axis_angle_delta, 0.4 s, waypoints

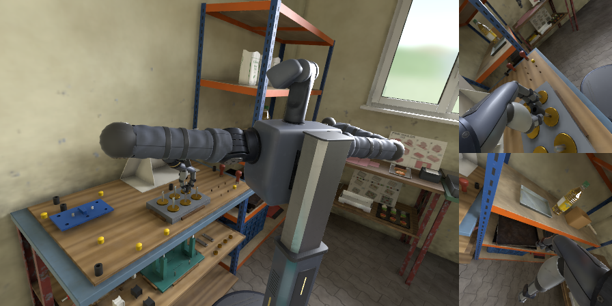R 391 -431 230, 0 0 -100, 100 5 0, 96, tips 15 -12 123, 21 106 124, 4 106 125, -13 107 122, -28 104 102. L 313 287 122, 1 0 -100, -45 89 -1, 13, tips 15 -32 124, 24 -61 126, 6 -60 125, -10 -43 56, -22 -42 51. Base. Camera -585 569 632, 84 -44 -33, -42 -90 12

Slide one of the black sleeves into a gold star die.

right position: 0.0 0.0 0.0; thumb: 0.0 0.0 0.0
left position: 0.0 0.0 -1.1; gripper: 0.0; thumb: 0.1 -1.6 -0.5; index: -0.2 1.0 -0.3; middle: 0.0 0.7 -0.3; ring: 0.0 0.0 0.0; little: 0.0 0.0 0.0
